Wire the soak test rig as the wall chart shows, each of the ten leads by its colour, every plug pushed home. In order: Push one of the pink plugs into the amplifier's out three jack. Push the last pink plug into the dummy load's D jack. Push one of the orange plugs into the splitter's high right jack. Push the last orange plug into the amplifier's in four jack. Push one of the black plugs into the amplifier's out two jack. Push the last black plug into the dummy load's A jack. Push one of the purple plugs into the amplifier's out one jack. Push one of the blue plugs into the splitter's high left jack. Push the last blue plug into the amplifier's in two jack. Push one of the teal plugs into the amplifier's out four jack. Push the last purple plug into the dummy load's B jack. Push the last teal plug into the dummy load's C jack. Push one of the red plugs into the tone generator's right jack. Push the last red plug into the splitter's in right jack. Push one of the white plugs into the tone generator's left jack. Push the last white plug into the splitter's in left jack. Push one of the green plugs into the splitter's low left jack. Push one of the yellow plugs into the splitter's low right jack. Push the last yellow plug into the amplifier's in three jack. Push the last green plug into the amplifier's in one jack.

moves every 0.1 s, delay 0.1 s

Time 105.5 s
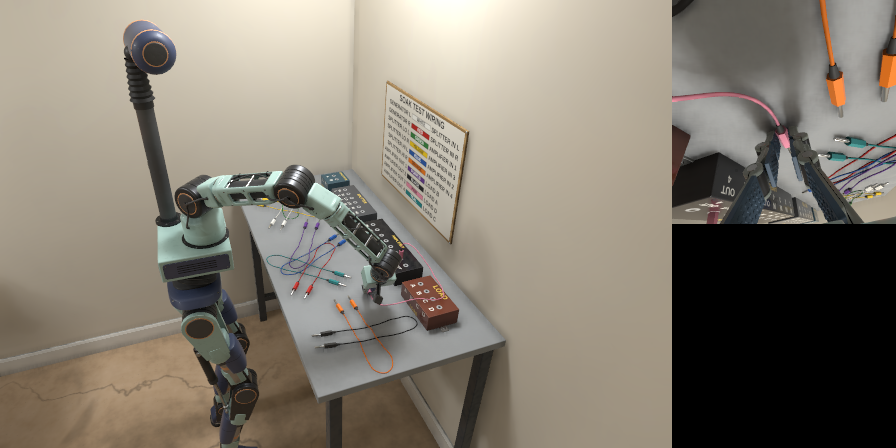C532 R528768568488582556402500479014e473651537

hold
hold
R503489499498500499500
R506474498496500499500
R506461498490500498500
R506459498484500496500
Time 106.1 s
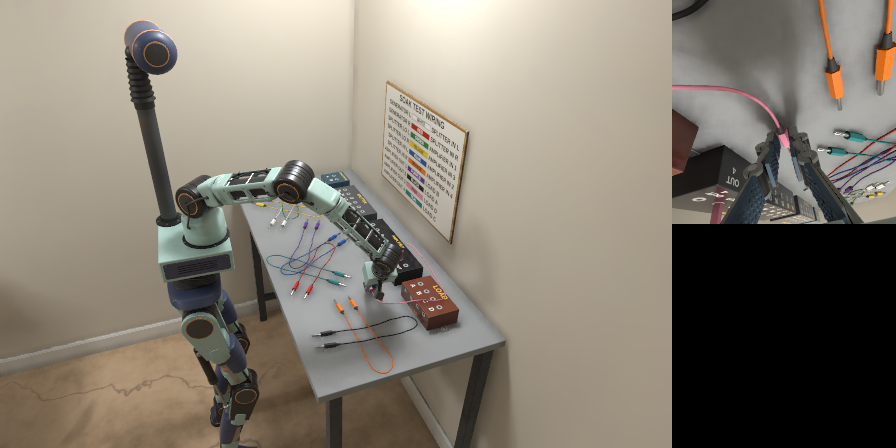C532 R530761568489584552402500479014e471641541

R508457499480500495500
R510457497478500496500
R513457495478500496500
R515458494478500495500
R517459493478500495500
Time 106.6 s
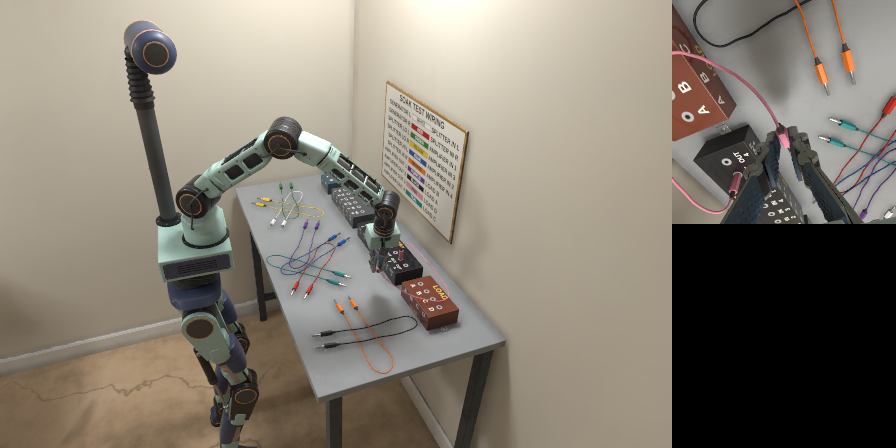C532 R536737566497598517402501479014e463620563

R519461491478500495500
R521463490477500495500
R522464489477501495500
R522465489477501495500
R522465488477500495500
